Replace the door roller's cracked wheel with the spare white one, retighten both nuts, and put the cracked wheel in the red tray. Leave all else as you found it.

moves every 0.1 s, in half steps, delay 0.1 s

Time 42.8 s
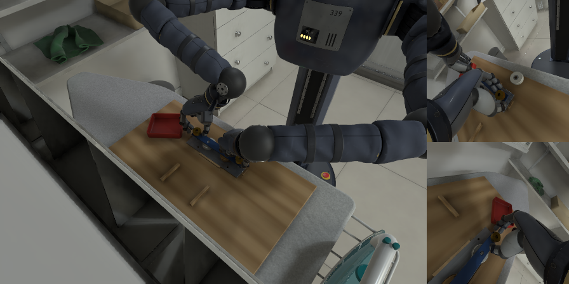C551 R479651383500600500408500540033t515523624i523571625m506571625r490540566l479539560e451578428 L510651357500600500534500406033t514477624i524429625m506430625r490460566l479461559e593599331

R500500500500496500500t500509500e505482495 L500500500500496500500
R502498500500496500500t500504500i500495500m500496500e505482495 L500498500498494500500t500496500i500504500m500504500
R500498502500496500500i500495500m500496500e502484500 L500500500500494500500t500497500i500504500m500504500
R499500502500494500500t500497500i500495500m500496500e500490502 L500500500500494500500t500497500i500504500m500504500
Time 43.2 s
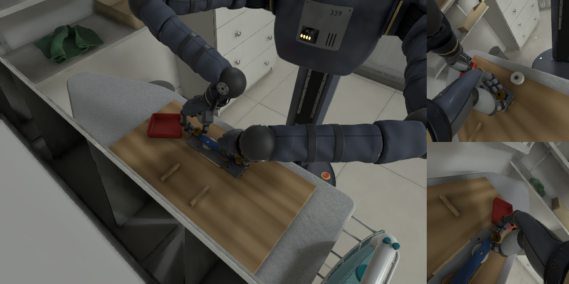C551 R479651383500600500407500538023t515528624i523566625m506566625r490540566l479539560e452575428 L510651357500600500537500407024t515473624i524434625m506434625r490460566l479461559e594598330

R500500500500484500500t500499500i500499500m501500500e499494504 L500500500500486500500t500497500i500504500m500504500
R500500500500452500500t500506499i500498499m500499499r500500499l500500499 L502500500500452500500t500501500i500501500m500499500
R502500501500420500500t501511497i499496498m500497498r500500497l500500497 L502500500500420500500t500495499i500502499m500501499r500500499l500500499
R502498501500412500500t500509498i500497499m500498499l501500497 L502500500500412500500t501489497i499505498m500504498r500500497l501500497e561472479
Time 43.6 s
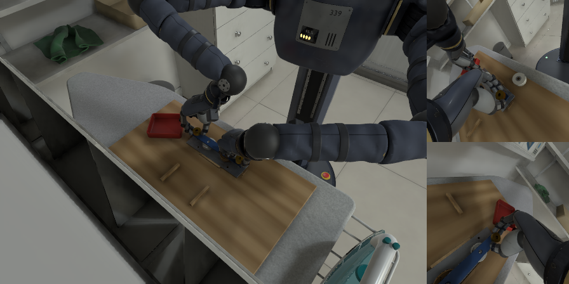C551 R478651383500600500401500514021t515528624i523563625m506564625r490540565l479539559e450573432 L510652356500600500559500419022t515472624i524436626m506435625r490460566l479461559e601598328

R500498502500418500500t500508498m500497499r500500497 L500498502500418500500t501487497i499507498m500507498
R499500502500424500500t499509498i499495499m500496499r500500497l501501497 L500498502500424500500r500500497l501499497
R498500500500426500500t499510497m500495498 L500498500500426502500t502488496i499507498m499508497r500500497l501499497e521474493
R498498500500426500500t499511497i499495498r500500497l500500498 L500498500500426500500
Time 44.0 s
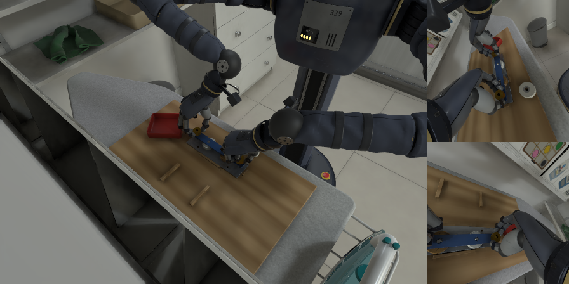C551 R479651383500600501408500462019t516530624i524563625m506564624r490540562l479539556e447572442 L510652357501600500591499460019t514470624i524437625m507435625r490460563l479461556e607591326

R500498502500424498500r500500497l500500498e482524599 L500498500500424500500r500500497l500500498e496504501
R499500502498420499500l500500498 L498498500500418500500t502488497l500500498
R497500503498416500500r500501498l500501498 L498498500500414500500r500499497
R497498503498416500500 L500498500498414500500
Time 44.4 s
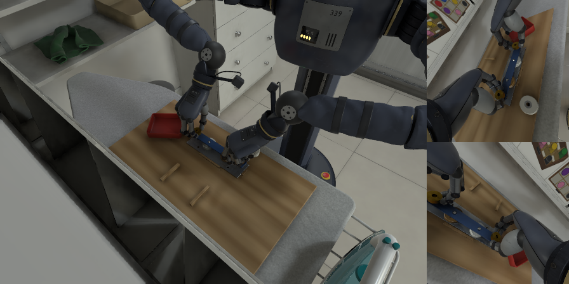C551 R479651384500600501449501414018t517530624i524563625m506564624r491540558l479540553e443575466 L510651357500600501597500522019t515470624i524437625m506436625r490460559l479460553e605593326

R498500500500416498500 L500498500498414500500l500499499e441516518
R498500500500422498500t498510497r499501499l500501499 L498498500500422500500t502488497m500507498r499499499
R498498500500434498500 L500498500500434500500t501491498i499504499m500505498l500499499
R498500500500442498500 L500498500500442500500t502489497i499505499m500506498r500499499l500499499
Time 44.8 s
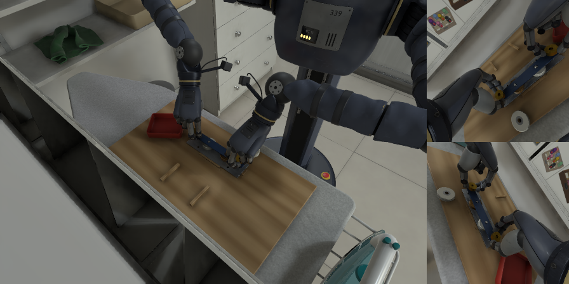C551 R479651384500600501505501400018t516531624i524563625m506564624r490541557l479541551e444574475 L510651357500600500569500573019t515470624i524437625m506436625r490459557l479459552e594597330

R498500499500444500500r500501499 L500500500500444498500r500499499e446508525
R496500499500444500500e498512499 L500500500500442498500
R498500499500442498500e495536497 L500500500500442498500r500499499
R498500499500442498500e494542493 L500500500500442498500e453498526
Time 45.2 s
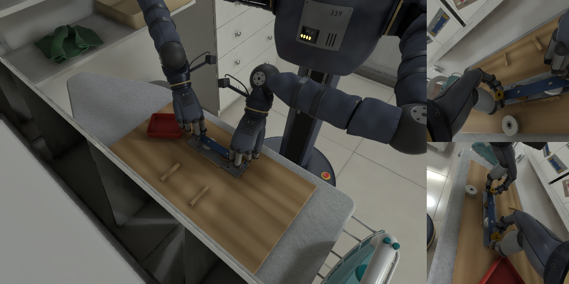C551 R478651384499600501545501411018t516531624i524563625m506564624r490542556l478541551e444576475 L510651357500600500533500595019t515470624i524437625m506436625r490458556l478458551e583600335

R498500499500434498500e495538477 L500500500500434500500e445468527
R498498499500420498500 L500500500500420500500e438468535
R498498499500408498500 L500500500500408500500e440482541
R499500496502400500500 L500500500500402498500e444472542
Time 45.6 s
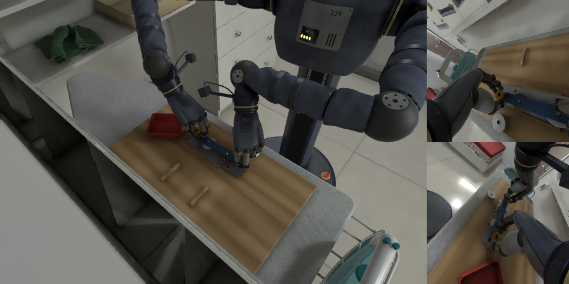C551 R478651384499600500584500446018t516531623i524563625m506565624r490542556l478541551e443581467 L510651357500600500480500598019t515470624i524437625m506436625r490457556l478458551e571595342

R501500496502398500500 L500500498500400498500t501487496i498506498e445458544
R501498498502398500500 L500498498500398500500e454462540
R501498498501416498500 L500498498500416502500e471474527
R501498498502454500500 L500498500500456500500m500507497
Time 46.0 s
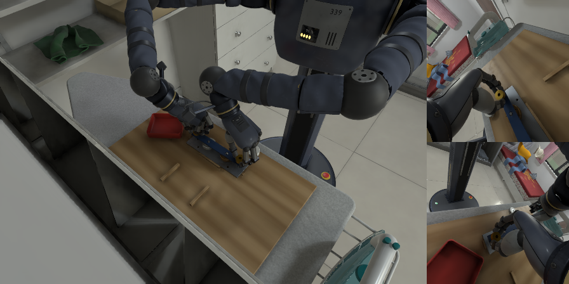C551 R478651384500600500599500516018t515531623i524563625m506565624r490542556l478541551e444582449 L509651357500600500420500559018t514470624i524437625m506436625r490457556l478458551e562588350

hold
hold
Rt499507498i499495499r500501499l500501500
Rt499505499i499496499m500496499
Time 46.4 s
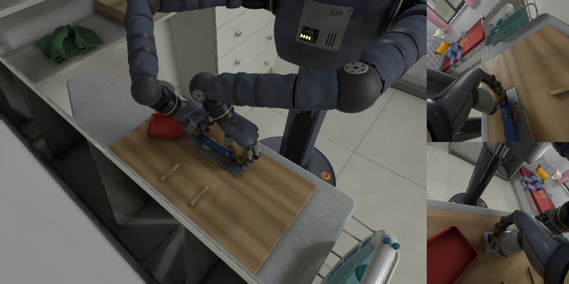C551 R478651383500600500596500528018t515531624i524563625m506565624r490543556l478542551e445582447 L509651357500600500413501550018t514470624i523437625m506436625r490457556l478458551e561587351

hold
Rt499507498i499495499
Rt499509498m500495499 L500498502
Rt499511497i499494498m500495498
hold
Rt500512497i499493498m500493498
Rt500510498i499494499m500495499 Lt503490498i499505499m500506498
R500500500500506500500t500504499i500498499m500498499 L500498500500506502500t501496499i500502499m500502499
R500500500500516500500t500499500i500501500m500501500 L500498500500516500500t500501500i500499500m500499500
